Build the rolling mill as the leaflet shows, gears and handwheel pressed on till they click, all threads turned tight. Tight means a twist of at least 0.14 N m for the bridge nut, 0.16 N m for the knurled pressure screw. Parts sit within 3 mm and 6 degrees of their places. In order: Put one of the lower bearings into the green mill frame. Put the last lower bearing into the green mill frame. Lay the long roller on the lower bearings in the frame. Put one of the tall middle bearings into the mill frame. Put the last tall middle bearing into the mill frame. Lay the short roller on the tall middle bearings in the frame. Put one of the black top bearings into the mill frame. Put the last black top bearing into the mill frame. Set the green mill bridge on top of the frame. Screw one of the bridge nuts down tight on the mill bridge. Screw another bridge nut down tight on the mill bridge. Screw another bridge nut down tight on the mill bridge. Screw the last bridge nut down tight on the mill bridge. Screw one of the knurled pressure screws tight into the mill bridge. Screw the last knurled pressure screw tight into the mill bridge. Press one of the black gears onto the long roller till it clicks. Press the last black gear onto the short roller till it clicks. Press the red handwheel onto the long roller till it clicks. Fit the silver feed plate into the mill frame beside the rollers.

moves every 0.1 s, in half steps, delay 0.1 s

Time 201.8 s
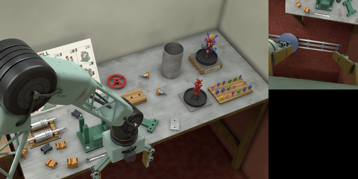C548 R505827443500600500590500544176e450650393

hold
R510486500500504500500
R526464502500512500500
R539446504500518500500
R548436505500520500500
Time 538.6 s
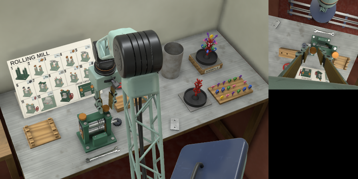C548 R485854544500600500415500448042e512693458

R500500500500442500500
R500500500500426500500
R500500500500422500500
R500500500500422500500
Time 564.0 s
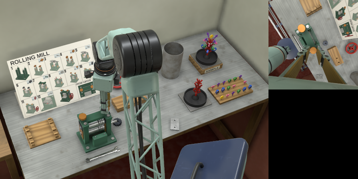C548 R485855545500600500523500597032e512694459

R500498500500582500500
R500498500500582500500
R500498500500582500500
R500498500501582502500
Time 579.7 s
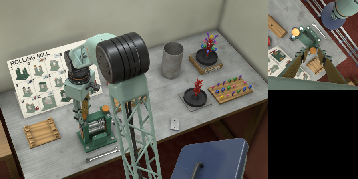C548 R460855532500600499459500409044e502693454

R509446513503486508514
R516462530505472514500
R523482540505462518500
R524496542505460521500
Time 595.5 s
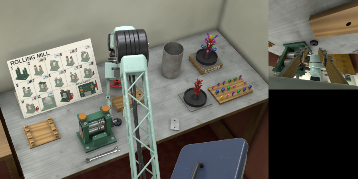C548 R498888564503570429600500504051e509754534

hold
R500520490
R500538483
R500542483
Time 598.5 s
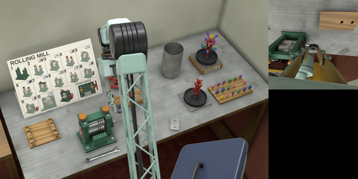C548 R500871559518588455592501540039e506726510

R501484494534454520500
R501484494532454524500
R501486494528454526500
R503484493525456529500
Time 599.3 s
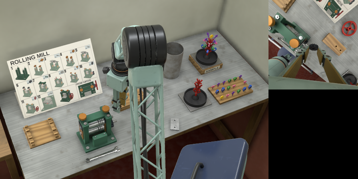C548 R500866557496600503546499589039e517699473

R501492494507470524500
R500494497506470525500
R502492496506468525500
R499494496504468527500
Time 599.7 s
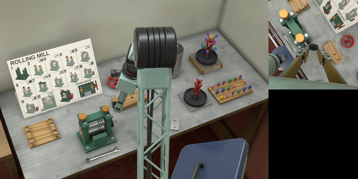C548 R501864556478597506524500597039e524697469

R498494494502468528500
R499494496500464532500
R500490493497458534500
R500490493495454538500
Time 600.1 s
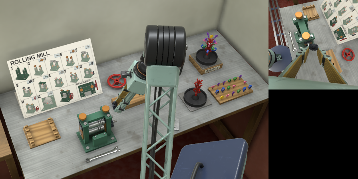C548 R501863554458591499498499600039e532699474

R500490493490454539500
R501498494489456537500
R500512493487464531500
R498532494489474522500
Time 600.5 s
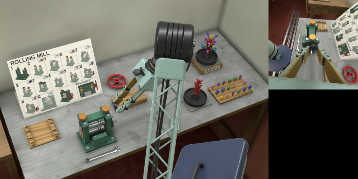C548 R501862553440577478465499594039e541708490

R500558497494486512500
R500572497496494505500
R499560498
R500536500
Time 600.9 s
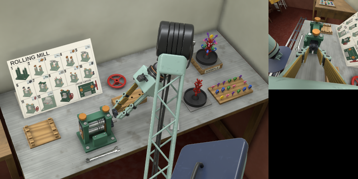C548 R501874552436570468456500590039e545721506

R500514500
hold
hold
hold
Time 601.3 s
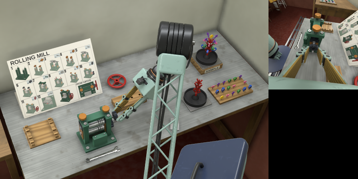C548 R500877552436571469456500590039e545723509

R498500497
R494498495
R492498496
R492498499
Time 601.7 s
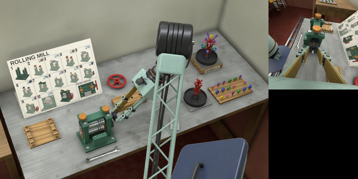C548 R500877552436571469456500590039e544723508

R490500497
R492498496
R496498498
hold
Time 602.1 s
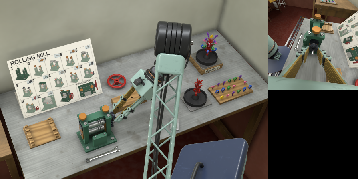C548 R498877551437571469456500590039e543723508

hold
R492498496
R487498492
R484498492
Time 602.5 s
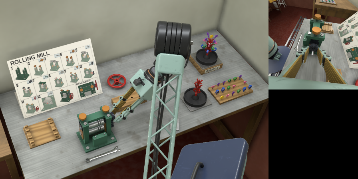C548 R497877551437571469456500590039e543722508

R488498494
R491498494
R491498494
R489498495
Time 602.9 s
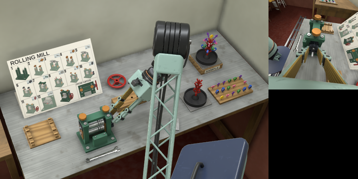C548 R495877550437571469456500590039e541721507

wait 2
R496498498
R502500499
R507500503
R510498503
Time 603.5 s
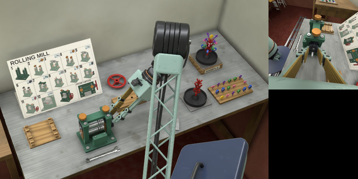C548 R495877550437571469456500590039e541722507

R508498504
hold
hold
R499498498
R495498496
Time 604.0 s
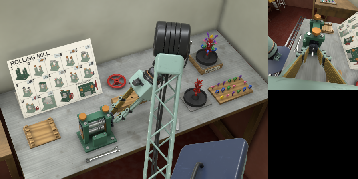C548 R496877550437571469456500590039e542722507

hold
R497498500500500500511
hold
hold
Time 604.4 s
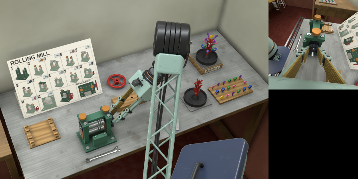C548 R496877550436571469457500590046e542722507

hold
R503498500
R515482507
R526462513500502500500
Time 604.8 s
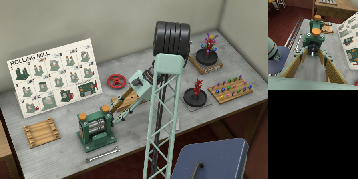C548 R496877550437571469456500590051e542722507

R524438517500508497500
R514426520503520493540
R504428527505538487540
R500440534507556478540
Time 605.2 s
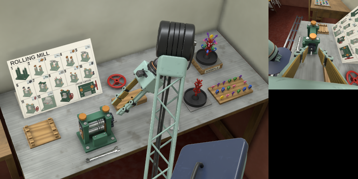C548 R500863554436574477467501594051e544715498

R498450538504564475540
R499456540502566474540
R500472539500562476540
R500486534499558478531
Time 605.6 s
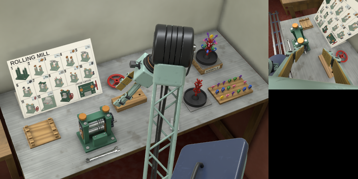C548 R500853563447584506514501599098e538700476

R500498532496552481500
R501508529495546482500
R500514527493542483500
R500514524494540485500
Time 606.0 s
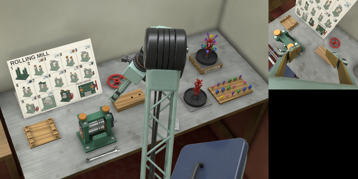C548 R501853569464591519550502587122e532695467

R499514523494540487500
R498514521492538489500
R499516523491538487500
R500516524489538488500
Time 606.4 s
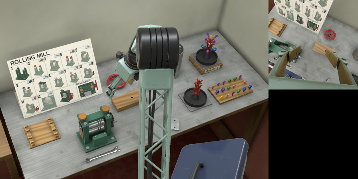C548 R501856574478595521573501568122e526696468

R500516524490540490500
R502516523489542491500
R499518523487544492500
R499522530483550493500
